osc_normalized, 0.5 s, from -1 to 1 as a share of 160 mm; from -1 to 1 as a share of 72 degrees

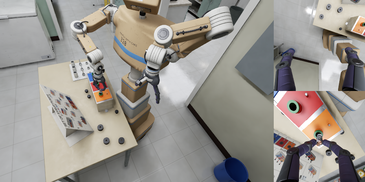R 332 -49 221, 0 0 -100, -46 89 0, 13, tips 0 -15 146, 0 15 147. L 287 334 517, 0 0 -100, 0 -100 0, 126, tips 0 75 146, 0 -74 147. Base. Camera 688 586 1093, -49 -39 -78, -71 70 10

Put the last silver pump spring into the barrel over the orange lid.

[0.009, -0.011, -0.058, 0.000, 0.000, 0.000, 0.99, 0.000, 0.000, 0.000, 0.000, 0.000, 0.000, 0.000, 0.000, 0.000, 0.000, 0.000, 0.000, -1.00, 0.000, 0.000, 0.000, 0.000, 0.000, 0.000, 0.000, 0.000, 0.000]
